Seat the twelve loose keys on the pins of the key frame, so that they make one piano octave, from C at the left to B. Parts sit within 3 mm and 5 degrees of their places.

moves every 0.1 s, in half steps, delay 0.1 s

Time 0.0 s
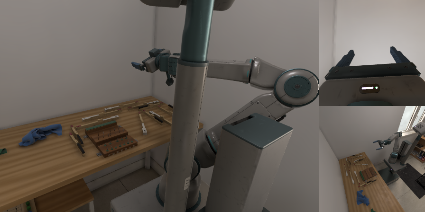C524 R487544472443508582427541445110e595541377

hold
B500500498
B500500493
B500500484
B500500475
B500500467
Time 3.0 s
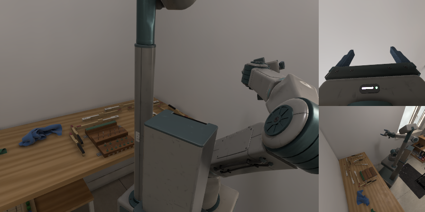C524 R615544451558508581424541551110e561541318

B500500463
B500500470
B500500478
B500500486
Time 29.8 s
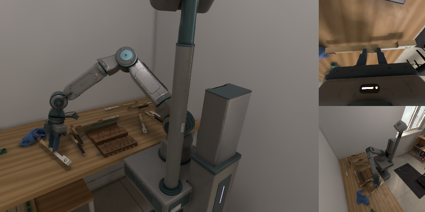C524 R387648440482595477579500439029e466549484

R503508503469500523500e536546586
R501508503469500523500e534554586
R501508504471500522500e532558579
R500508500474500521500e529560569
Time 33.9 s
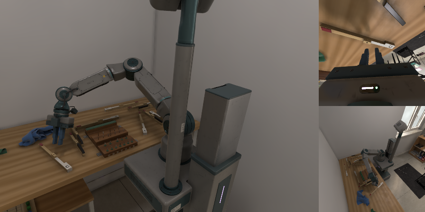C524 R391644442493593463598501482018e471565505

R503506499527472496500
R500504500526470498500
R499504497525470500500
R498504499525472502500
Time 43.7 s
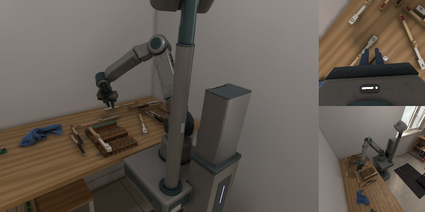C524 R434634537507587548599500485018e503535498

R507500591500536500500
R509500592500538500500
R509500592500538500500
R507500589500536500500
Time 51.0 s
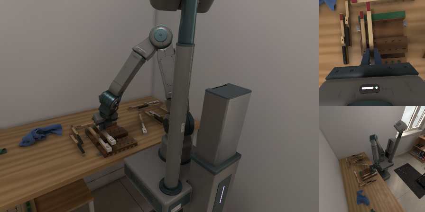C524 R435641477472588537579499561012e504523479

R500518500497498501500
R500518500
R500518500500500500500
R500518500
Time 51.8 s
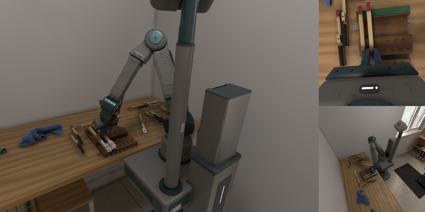C524 R435648477471588537579500562012e499528485

hold
hold
hold
R500500500500500500510
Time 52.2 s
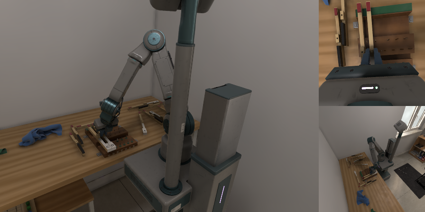C524 R435649477471588537579500562012e498529486

R500500500500500500506
hold
hold
R500486500
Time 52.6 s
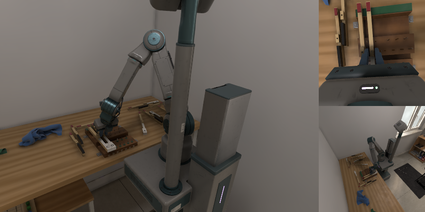C524 R435649477471588537579500562018e498529486

R502460501
R502436501
R500426500
R498442499
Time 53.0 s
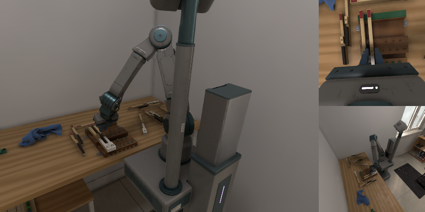C524 R435640477471588537579500562018e504524480

R500470500
hold
hold
hold
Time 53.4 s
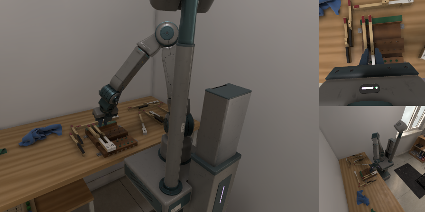C524 R435634477471588536579500562018e511519473

hold
R499500504499502502500
R498500512498508506500
R497500520495514509500
R497500528494520513500e507502511
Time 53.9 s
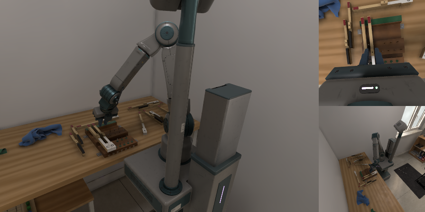C524 R434635479470588537581503559018e511519473

R496500537493526514500e507502511
R496500547490530518500
R498500554488536521500
R502500562488540523500
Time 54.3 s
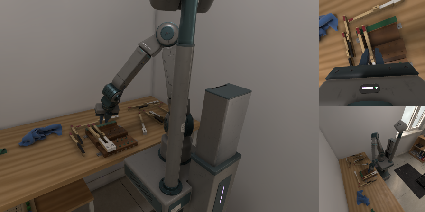C524 R433635487467587537590516541018e512520475

R504500567485544525500
R508498575482548528500e514498503
R515498579481552530500e515498499
R523498582481554531500e516498501
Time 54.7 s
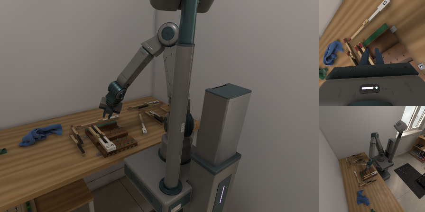C524 R435635502464585538593536507018e515520476

R530500586478556533500e520500505
R539500590476558532500e520500505
R549500586476560532500e520500503
R556500583474560531500e520498503
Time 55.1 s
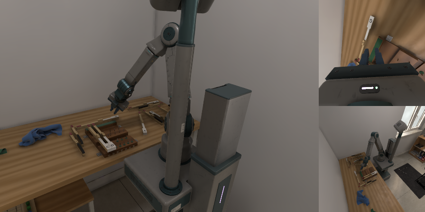C524 R441635520461583540576554464018e519520477

R565500582473560531500e522498503
R573502578473562531500e523500501
R579502572473562531500e523500500
R585502565471560528500e522500499
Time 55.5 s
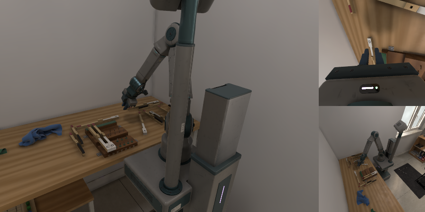C524 R455635536461582542539556427018e523520478

R590504558470560526500
R593506549471560524500e522498499
R594504541473558523500e525500500
R600506534471558522500e524500498
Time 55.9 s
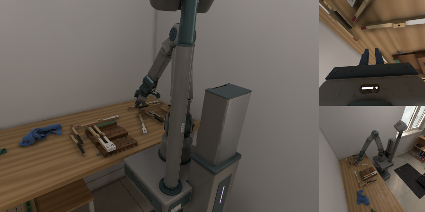C524 R474636548463584541495542409018e527519477

R597506527472554520500e518500496
R589506518475550517500e516498495
R585504510478546514500e516498495
R578504506479542512500e514498496
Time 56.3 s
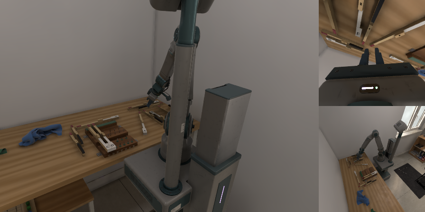C524 R494637553466586538455521413018e532519477

R571504503480538510500e510498495
R563504501482534509500e510500497
R554504497487530506500e508500496
R544502496490524505500e506498496
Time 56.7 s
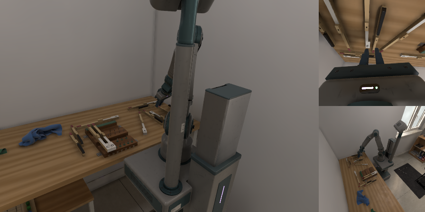C524 R508638553470589535432505427018e535519476

R531502496490518503500e505500498
R522502499493512502500e503500499
R511502499
hold
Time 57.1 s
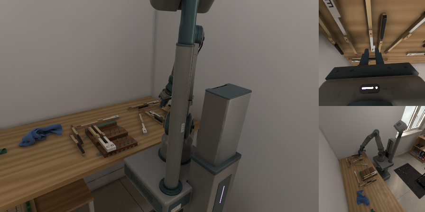C524 R514638553472590533424500435018e536519476

hold
R503522499500502500510
R505544498
R506560496500504500500
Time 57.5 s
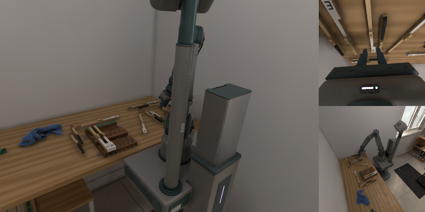C524 R514641552472590533423500436028e537519477

R508562496502504501500
R504554495
R503540499
R500528500
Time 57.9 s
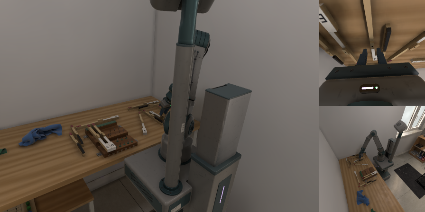C524 R516653552472590534422500437028e546525486

R500520500
hold
hold
hold
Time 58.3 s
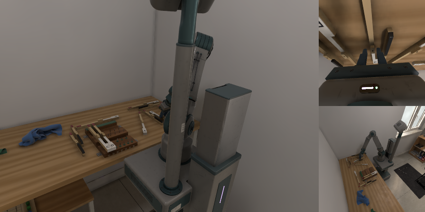C524 R516656552472590534422500437028e551528490

R500500500500500500472
hold
hold
hold
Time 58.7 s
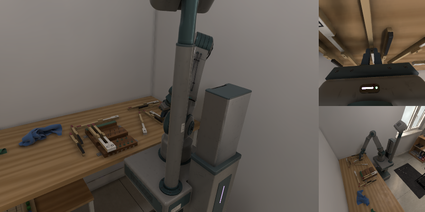C524 R516656552472590534422500437011e551528490

R500486500
R500464500
R493438496500498500500
R484420486500494500500
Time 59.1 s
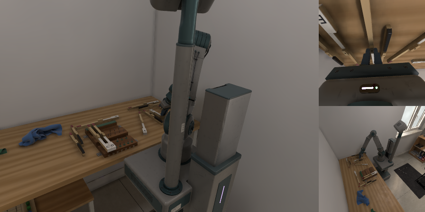C524 R516651552472590534422500437011e547526487

R474424478500484500500
R467446472501472498500
R467468472498464499500
R467480472498460499500
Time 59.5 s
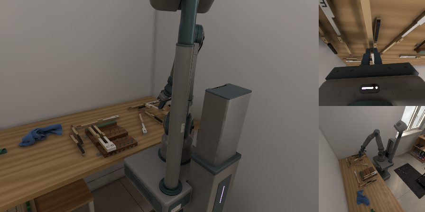C524 R510638547468590530432501426011e536518474

R467484472500460500500
R469488473500460500500
R469490473500462500500
R469494473500462500500
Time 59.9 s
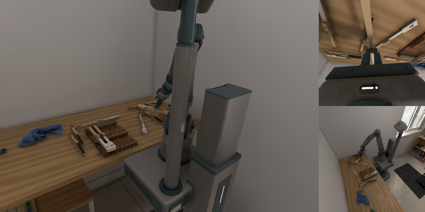C524 R503635541461590519456501410011e534517471

R467494472500462500500
R470496471499462502500
R470496471499460502500
R470498471500460500500
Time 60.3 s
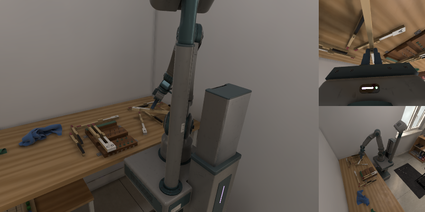C524 R497634535457590508482500402011e534517471

R470498471500462500500e503502510
R470500471500462500500
R472500471500462500500
R470500471498462499500
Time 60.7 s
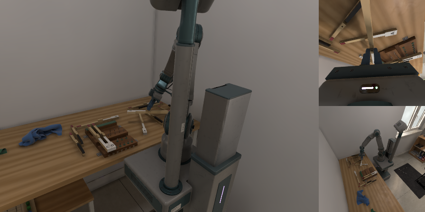C524 R491633529457590496511501401011e534517472

R470500471500462500500
R472500471500460500500
R472500471500462500500
R472500471500462500500
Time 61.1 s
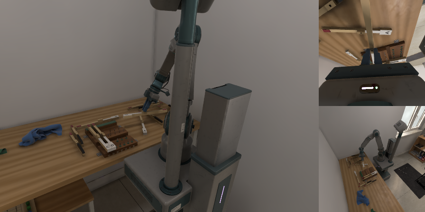C524 R485633523460590484538500408011e533518475

R472500471500462500500
R472498471500462500500
R472498471500462500500
R472500471500462500500
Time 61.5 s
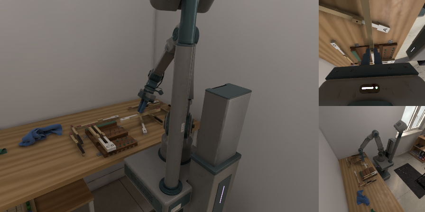C524 R479633517466590474562500422011e531519477

R474500472500460500500
R474500472500460500500
R473500474500462500500e493510521
R473500474498462499500
